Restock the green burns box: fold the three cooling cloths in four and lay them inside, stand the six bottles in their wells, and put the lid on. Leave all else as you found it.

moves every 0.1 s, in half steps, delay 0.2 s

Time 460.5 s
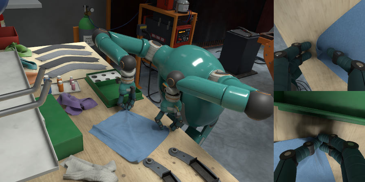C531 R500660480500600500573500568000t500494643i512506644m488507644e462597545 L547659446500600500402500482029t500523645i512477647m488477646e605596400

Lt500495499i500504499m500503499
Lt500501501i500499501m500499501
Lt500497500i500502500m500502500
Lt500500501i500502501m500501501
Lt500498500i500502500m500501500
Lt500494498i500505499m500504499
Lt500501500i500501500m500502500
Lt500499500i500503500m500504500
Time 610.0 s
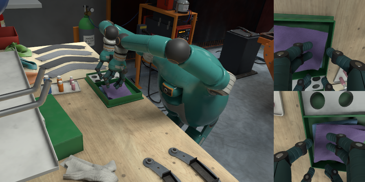C531 R470641523489598485585517549028t500477645i512522646m488522646e465600604 L482642502481598498415482451028t500523646i512478647m488478647e545573450

R504470495504500495500 L509470483501500494500t500503500i500497500m500497500
R505470494502500496500t500497500i500503500m500503500 L509470483504500495500t500503500i500497500m500497500
R504472492502500496500 L511472484504500495500m500497500
R505476494502500496500t500498500i500502500m500502500 L511476484502500496500t500502500i500498500
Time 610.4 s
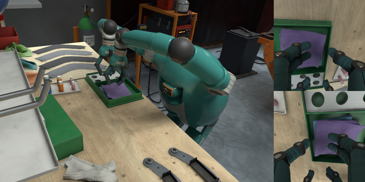C531 R471634522493599488586513550034t500473645i512525646m488525647e464599600 L484635499485599499414486451034t500526646i512475647m488475647e547572448

R504482495502500496500 L510482487502500496500
R502488496m500501500 L507486489m500499500
R500494497502500499500
R500498500
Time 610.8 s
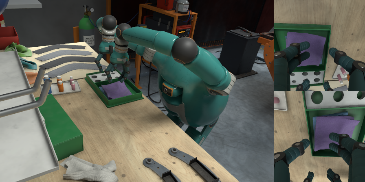C531 R472629521496599489586509550039t500471645i512528646m488527647e462597596 L487629495488599502414490451039t500529646i512473647m488473647e550571445

hold
hold
R502498493t500499500i500501500m500501500 L506498488500498500500t500501500i500499500m500499500
R503498485498498501500t500498500i500502500m500502500 L510496474499496498500t500502500i500497500m500498500
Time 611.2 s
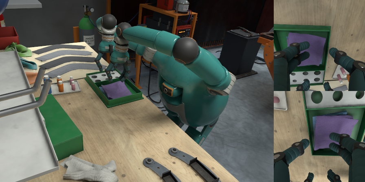C531 R472628521496599490586509550040t500471645i512528646m488528647e462597596 L487629495488599502414490451040t500529646i512473647m488472647e550571444

R504496476497496500500 L517494459497494500500
R505494471497496500500t500497500i500503500m500503500 L519492450497492500500t500503500i500497500m500497500
R507492467496496501500 L521490438497492500500e536490465
R509492463496494501500t500497500i500503500m500504500e494492469 L521490433497490500500t500503500i500497500m500497500e540492464
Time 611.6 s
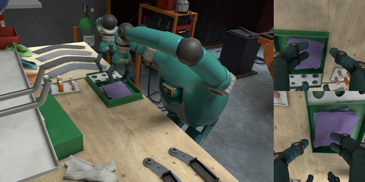C531 R473627517496599488585509552043t500469645i512529646m488529647e461597593 L490628488488599500415490448043t500530646i512470647m488471647e553570441

R508492461496494501500 L522490430497490500500e539496462
R507494459496494501500t500497500i500504500m500504500 L520492428496490498500t500503500i500497500m500497500
R507494459496494501500i500503500 L516494429497490500500t500503500i500497500m500497500
R507496459497494500500t500496500i500504500m500503500 L513496432497490500500t500503500i500497500m500497500
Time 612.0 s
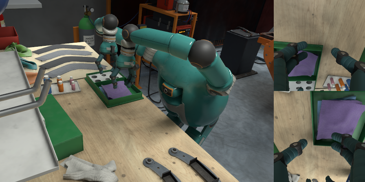C531 R475625508496599485583512555049t500466645i512533646m488533647e459596584 L495625471489599497420489441049t500534646i512467647m488468647e563568431

R507496459497496500500 L513496432494490499500t500503500i500497500m500497500
R507496459496496501500t500496500i500504500m500503500 L512496430494490499500t500503500i500497500m500497500
R506498462496494501500m500503500 L510498431497492500500t500503500i500497500m500497500
R505500461496496501500t500496500i500504500m500504500 L509498433497492500500t500503500i500496500m500496500
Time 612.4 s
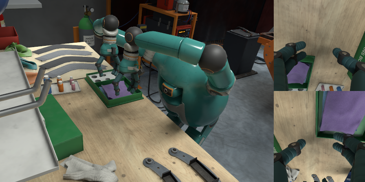C531 R476624500497598483581512558056t500463645i512536646m488536647e459596577 L498624458489599494424487436055t500536646i512465647m488465647e568569426

R505500458494504499500m500504500 L506500432494490502500t500504500i500496500m500496500
R507500459493510498500t500496500i500504500m500504500 L504502431491490502500m500496500e523502484
R505500461493512498500t500496500i500504500m500504500 L503502432491492502500t500505500i500496500m500496500e520502487
R505500461493514498500t500496500i500504500m500504500 L499502433492492503500i500496500m500496500e517504487
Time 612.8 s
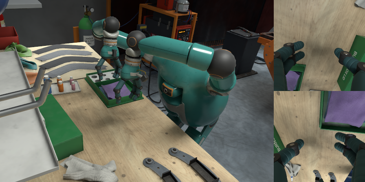C531 R478624491497598479581514557063t500459645i512540646m488539647e458596570 L500624443489599490429485432062t500540646i512461647m488461647e574571420

R505500458492514496500t500496500i500504500m500504500 L496504430494492502500t500505500i500495500m500495500
R504500459492512496500t500496500i500504500m500504500 L495504428491492502500
R504502459493512498500t500496500i500504500m500505500 L493506429491492502500t500505500i500495500m500495500
R504500459493514498500i500504500 L492506431492492503500i500496500m500496500
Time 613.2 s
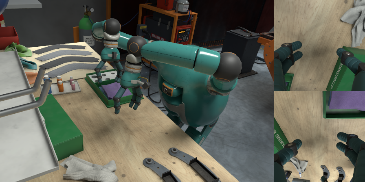C531 R479624481498597474587515547073t500454645i512544646m488544647e459596562 L500625425488598483434479428073t500546646i512456647m488456647e578573416

R504500459493514498500t500496500i500505500m500505500 L489506430492492503500t500505500i500495500m500495500
R503500458493512498500 L486508430492492503500i500496500m500496500
R503500462493512498500t500495500i500504500m500504500 L485508435492492503500t500504500i500496500m500496500
R501500466493510498500t500497500 L487508441494492502500t500503500i500496500m500496500
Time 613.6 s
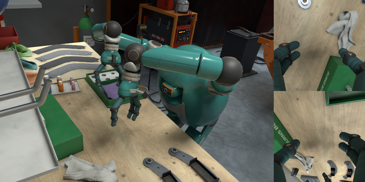C531 R480624472497595470591515538081t500451645i512549646m488549647e459596557 L498626412487597478438475426081t500550646i512452647m488451647e579575415

R502500473496508498500t500497500i500503500m500503500 L488506456494494502500t500503500
R501500482497506500500 L491506469
L495502484
hold
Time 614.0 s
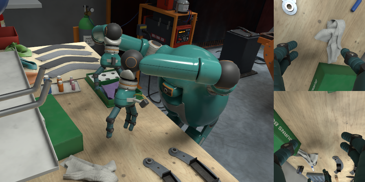C531 R480624465496594467594515531088t500447645i512552647m488552647e461596551 L495628399487595473442471424089t500554646i512448647m488447647e577578414

hold
hold
L499506498502498499500t500498500i500502500m500502500
L496514495503498498500t500494500i500501500
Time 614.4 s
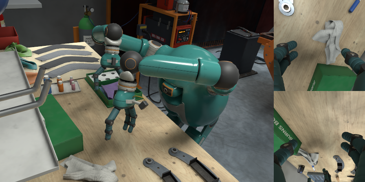C531 R480624465495594467594515530089t500446645i512553647m488553647e461596551 L495628399487595473442471424090t500554646i512447647m488447647e577578414

L495524494506498498500t500495500i500502500m500503500
L494530492510498497500t500492500i500507500m500508500
L491536492512496496500t500491500i500511500m500511500
L490538490514496495500i500511500m500511500
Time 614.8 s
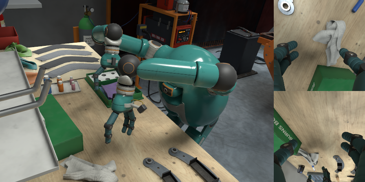C531 R480624465496594467594515530089t500446645i512553647m488553647e461596551 L494632398489596476443474422083t500549646i512449647m488449647e575580413

L490540490514496495500t500494500i500511500m500511500
L493540491514496495500t500496500i500512500
L491540492514496495500t500494500i500505500
L493538491514498495500t500493500i500505500m500505500
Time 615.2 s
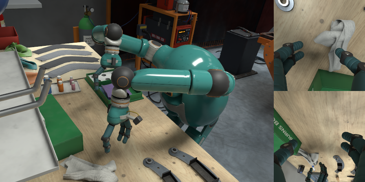C531 R480624465495594467594515530089t500446645i512553647m488553647e461596551 L492640396494599486445485418062t500541646i512461647m488462647e570585413

L492536493511498494500i500505500m500505500
L495534494511498494500t500495500i500506500m500505500
L496526495509500495500i500501499m500502499
L496518495506500498500t500494499i500504499m500504499
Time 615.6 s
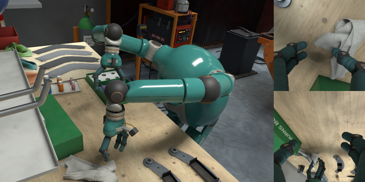C531 R480624465495594467594515530089t500446645i512553646m488553647e461596551 L490648394498600495446495416049t500534646i512468647m488468647e565592413

Lt500497500i500502500m500503500
L500502500t500495499i500505500m500504500
Lt500499500i500501500m500501500
hold
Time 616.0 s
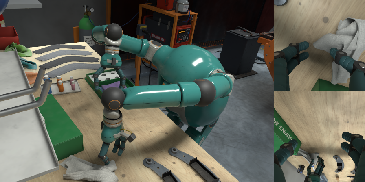C531 R480624465496594467594515530089t500446645i512553647m488553647e461596551 L490652394500600500446499416041t500529646i512472647m488471646e562595414

Lt500501500
L500504500i500499500
L500506500
L500512500
L500514500
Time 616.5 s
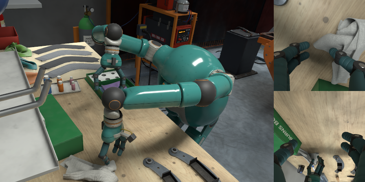C531 R480624465496594467594515530089t500446645i512553647m488553647e461596551 L490652394500600499446499416040t500529645i512473647m488472646e562595413

L500518500
L500520500e496500501
L500518500e496500501
L500514500
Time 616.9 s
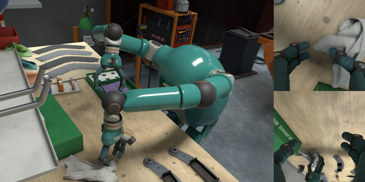C531 R480624465496594467594515530089t500446645i512553646m488553647e461596551 L490656394500600499446499416040t500529645i512472647m488472646e562596413

L500512500
L499508498
L500504500
L500502500
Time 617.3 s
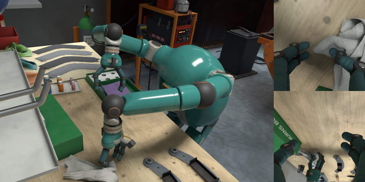C531 R480624465496594467594515530089t500446645i512553646m488553647e461596551 L490659394500600499446499416040t500529645i512472647m488472646e562597413

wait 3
L500502500
L500504500
L500506500
L500506500
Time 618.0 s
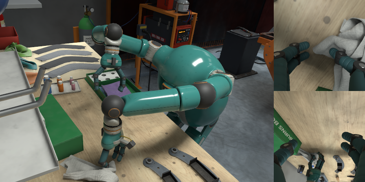C531 R480624465496594467594515530089t500446645i512553646m488553647e461596551 L490659394500600499446499416040t500529645i512472647m488472646e562597413

L500506500
L500504500t500498500i500502500m500503500
L500506500t500497500i500503500m500502500
R499500498 Lt500498500i500502500m500502500
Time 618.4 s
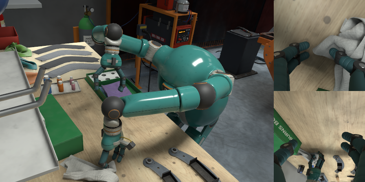C531 R480624465496594467594515530089t500446645i512553646m488553647e461596551 L490660394499600499446499416039t500529645i512472647m488472646e562598413

Lt500496499i500503499m500502499
L501506502t500491498i500506499m500506499
Lt500488497i500509498m500508498
Lt500489497i500509498m500508498
Lt500491498i500508498m500508499
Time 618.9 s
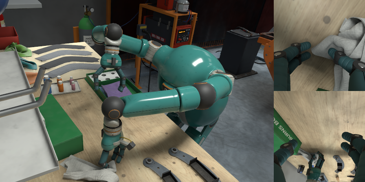C531 R480624465496594467594515530089t500446645i512553646m488553647e461596551 L490660394499600499446499416032t500525644i512476646m488475646e562598412

L500504500t500504503i500498502m500499502
Lt500503502i500499501
L500504500t500498500i500503500m500502500
hold
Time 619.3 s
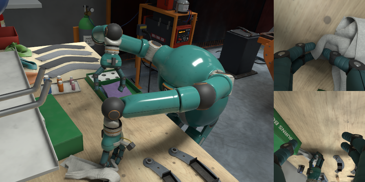C531 R480624465496594467594515530089t500446645i512553646m488553647e461596551 L490661394499600499446499416013t500514642i512484644m488484644e562598412

hold
L500506500t500494499i500506499m500505499
Lt500494499i500505499m500505499
Lt500494499i500505499m500505499
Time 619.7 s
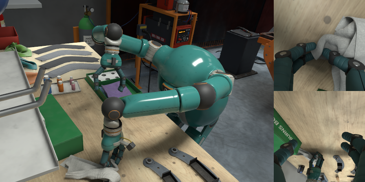C531 R480624465496594467594515530089t500446645i512553647m488553647e461596551 L490661394499600499446499416010t500513642i512487645m488485645e562598412

Lt500495499i500504499m500505499
Lt500496499i500505499
Lm500504500
L500506500t500496499i500505499
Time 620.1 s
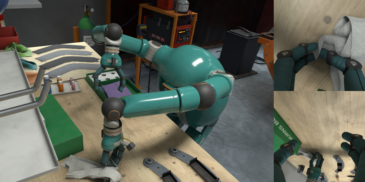C531 R480624465496594467594515530089t500446645i512553647m488553647e461596551 L490661394499600499446499416001t500507641i512490644m488489644e562598412

Lm500504499
Li500505499
Lt500496499m500504499
L499504498
Lt500495499
Li500506498m500504499
Lm500505499
Lt500495498
Li500507498
Lt500494498
Lm500505498
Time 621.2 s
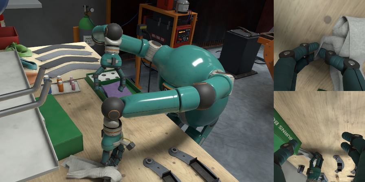C531 R480624465495594467594515530089t500446645i512553647m488553647e461596551 L490661394500600499446499416000t500506642i512492645m488491645e562598413

hold
L500500500i500507497m500506498
L500498500i500508497
L500492500t500493497
L503482500
L503472500
L502466503
L504464505m500506498
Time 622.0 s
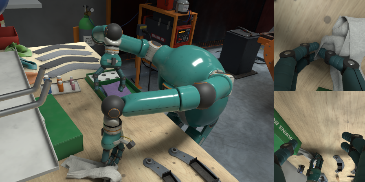C531 R480624465496594467594515530089t500446645i512553646m488553647e461596551 L490659394500600499446499416000t500506643i512492646m488492645e563597413

L505464506498502501500
L505464506497502502500
L505464509498504504500
L506466511496504505500
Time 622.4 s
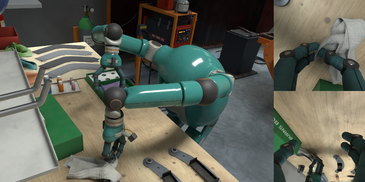C531 R480624465496594467594515530089t500446645i512553646m488553647e461596551 L491651395499600499445499416000t500506643i512492646m488492645e564593413

L506468511496504505500
L506472511498504504500
L503480510498504504500
R500500500 L501486507
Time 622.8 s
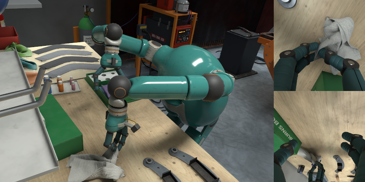C531 R480624465496594467594515530089t500446645i512553646m488553647e461596551 L492643397495600496443494418000t500506643i512492646m488492645e569588412

L502494503
hold
L500500500
hold
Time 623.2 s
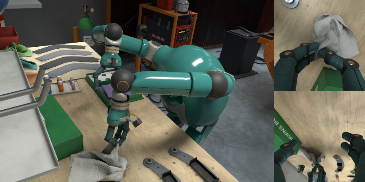C531 R480624465496594467594515530089t500446645i512553647m488553647e461596551 L493640398493600495442492419000t500506643i512492646m488492645e570587412

R500500500499500498500 L500498500
R498500501 L500490500498502501500
R498500504498498497500 L500482500498502504500
R496500505496496495500 L501472502499504506500
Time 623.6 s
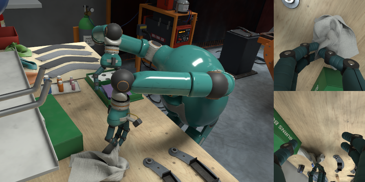C531 R480624465496594466594515530089t500446645i512553646m488553647e461596551 L493640398493600495442492419000t500506643i512492646m488492645e570587412

R496500505494494495500 L500464503499504508500
R495500506494492495500 L500458503499504508500
R493500508494492492500 L501454504499506508500
R493500508494492492500 L501452504499506508500
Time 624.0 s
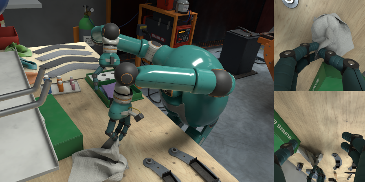C531 R479624466501593462593513534089t500446645i512553646m488553647e459599555 L492632399487599494440488421000t500506643i512492646m488492645e573584412

R493502508492492493500 L501454504497506510500
R493500508492492493500 L499454506499506511500
R493500508492492493500 L501454507500506510500
R492500509492494493500 L501456507500506510500e515478506
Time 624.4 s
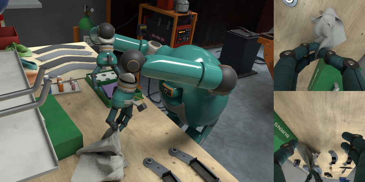C531 R478624467508591458592509538089t500446645i512553646m488553647e458601558 L492623400481598493438483424000t500506643i512492646m488492645e575581413

R493502508494494492500 L501454507500506510500e516482505
R492500509494494492500 L502454509501506512500e516488501
R492500509492494493500 L502456509504508512500
R495500509491494495500 L501454512505510514500
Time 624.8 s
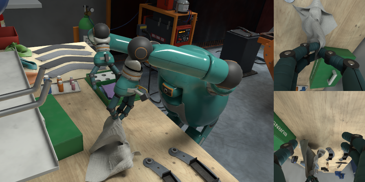C531 R477624469515588455590507543089t500446645i512553646m488553647e457604562 L492612402473596495436478427000t500506643i512492646m488492645e579578413

R493500511492494493500 L501454514505510514500
R493502511491494492500 L501454514507510512500
R492502509491494492500 L501456514507508512500
R492500509492494493500 L501456517505508514500
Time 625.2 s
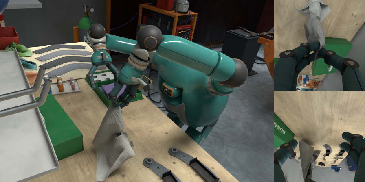C531 R475624471522584450588505546089t500446645i512553646m488553647e456607567 L493602404463593500433474430000t500506643i512492646m488492645e582576413

R492500509492494493500 L502456519505510514500
R493500511491494492500 L503458520507510512500
R493502511491494492500 L503460520507510512500
R492502509492494493500 L502460522505510514500
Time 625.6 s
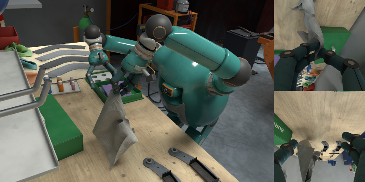C531 R474624473529579446586503550089t500446645i512553646m488553647e455610572 L493592408455589507431470434000t500506643i512492646m488493645e585575413

R492500509491496495500 L502464522505508514500
R493500508489496493500 L502466522511508511500
R495502506491496492500 L501466524515508509500
R492502506492496493500 L501468527515508506500
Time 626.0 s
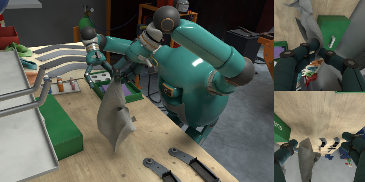C531 R472624475535573442585502553089t500446645i512553646m488553647e455613576 L493584413447583515430466437000t500506643i512492646m488493645e587574413

R493500508489496493500 L502468529515510506500
R493502508489498493500 L503470530515510506500
R494502505492498493500 L503472533515508506500
R494500505492496493500 L501472534516508508500e504494502
